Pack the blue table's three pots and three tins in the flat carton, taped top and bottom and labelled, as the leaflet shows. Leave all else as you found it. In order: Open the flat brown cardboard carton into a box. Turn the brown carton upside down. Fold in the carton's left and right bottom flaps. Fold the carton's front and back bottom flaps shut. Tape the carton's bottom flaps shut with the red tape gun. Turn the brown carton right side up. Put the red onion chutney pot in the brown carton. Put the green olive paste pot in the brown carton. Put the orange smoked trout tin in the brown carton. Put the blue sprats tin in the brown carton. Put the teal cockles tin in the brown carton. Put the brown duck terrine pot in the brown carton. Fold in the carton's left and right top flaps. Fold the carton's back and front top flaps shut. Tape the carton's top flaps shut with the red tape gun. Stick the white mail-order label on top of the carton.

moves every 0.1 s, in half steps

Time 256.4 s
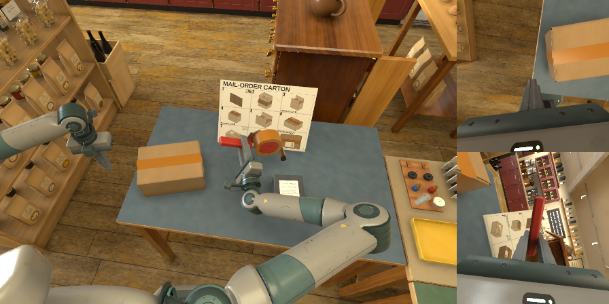C555 R509701405487501599538407505022e580660300 L379707377501600496599500513000e305650339

R633482496493520517500e539482413
R620450487488534533500e528476430
R603428480485544543500e520476446
R594420475487552551500e515476464
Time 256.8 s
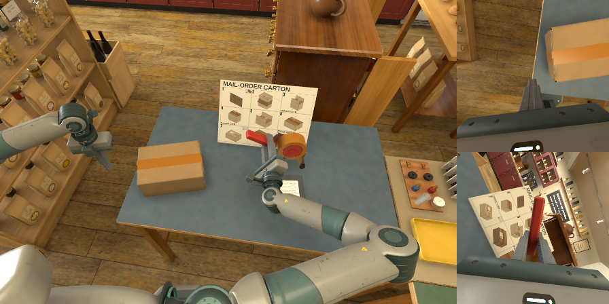C555 R530698404501506600551414505022e586656284 L380707377501600496599500513000e305650339

R592424471489556555500e510476478
R593432466492560558500e503480488
R592444464494562559500e503480499
R592458461498564559500e497480505
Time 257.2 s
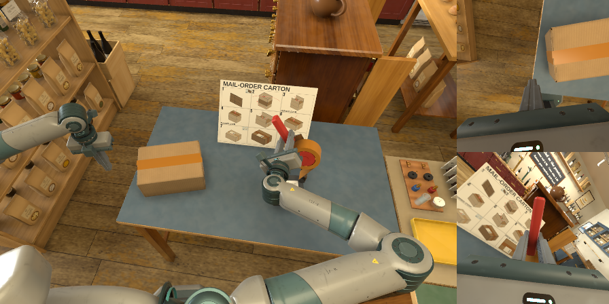C555 R549684398534521592580442483022e588652280 L379707377501600496599500513000e305650339

R589470458502564557500e494478515
R587482457506566555500
R585496456509568554500
R584508458510568553500
